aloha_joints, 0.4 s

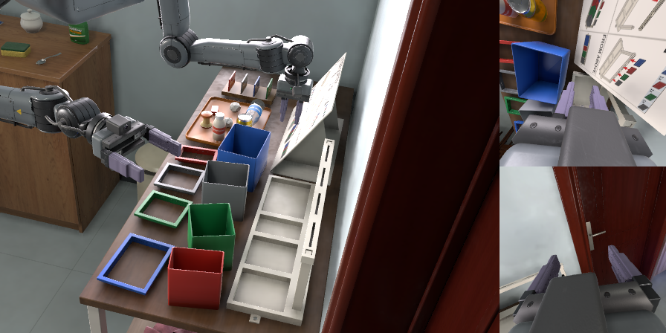R joints -33 19 -12 135 21 -12 6, 438 -246 1194, 100 0 -4, 0 -100 0, 94. L joints -2 4 13 107 17 -106 82, 399 371 990, 0 0 -100, 93 35 0, 32. Torso joints 627. Base. Camera 994 -856 1797, -40 70 -59, 83 56 9
[-0.036, 0.073, 0.222, 1.862, 0.294, -1.856, 1.430, 0.34, -0.583, 0.340, -0.217, 2.349, 0.367, -0.213, 0.102, 1.00, 0.627, 0.000, 0.000, 0.000]

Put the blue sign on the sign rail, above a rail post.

[-0.133, -0.006, 0.538, 1.893, 0.275, -1.786, 1.120, 0.30, -0.583, 0.339, -0.218, 2.349, 0.367, -0.213, 0.100, 1.00, 0.627, 0.000, 0.000, 0.000]
